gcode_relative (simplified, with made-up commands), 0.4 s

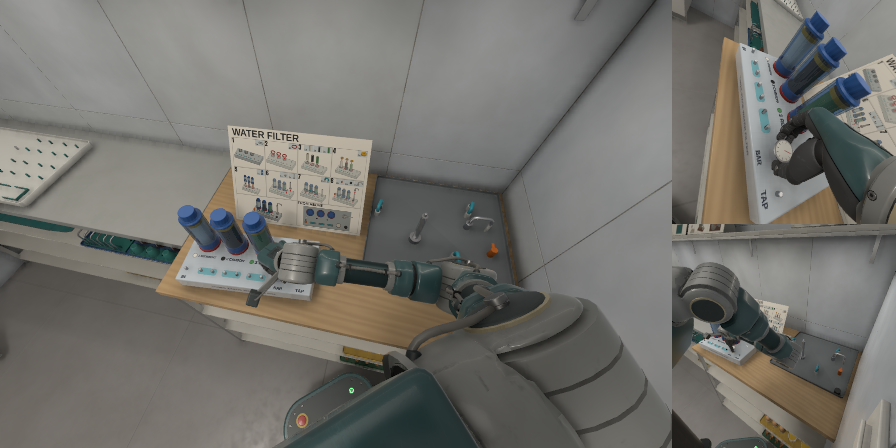R 439 -24 84, 1 0 -100, 94 33 0, 31, tips 13 24 124, 24 68 125, 6 70 125, -10 41 57, -22 41 52. Base. Head -27 56. Camera 116 -36 737, 50 -25 -83, -45 -89 0

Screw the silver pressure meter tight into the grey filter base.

G91 G1 X2.3 Y0.0 Z0.9 A0.3 B-0.4 C-47.3 S15.8
M100 (thumb) 1.2 -0.2 -0.1
